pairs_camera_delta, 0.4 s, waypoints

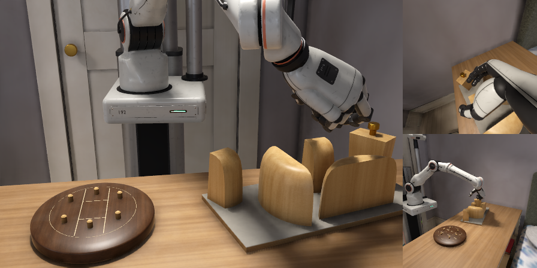R 252 -58 903, 11 36 93, 91 34 -24, 75, tips 21 19 176, 33 115 178, 9 115 178, -14 57 94, -30 55 84. Camera 449, -1 -94 -34

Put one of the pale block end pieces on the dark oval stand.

position x=-5 y=+12 z=+3 rotation rx=-18.7 ry=-9.2 rz=-14.9 grip=+1 thumb thumb_x=+0 thumb_y=+0 thumb_z=+0 index index_x=+0 index_y=+0 index_z=+0 middle middle_x=+0 middle_y=+0 middle_z=+0 ring ring_x=+0 ring_y=+1 ring_z=+0 little little_x=+0 little_y=+0 little_z=+0
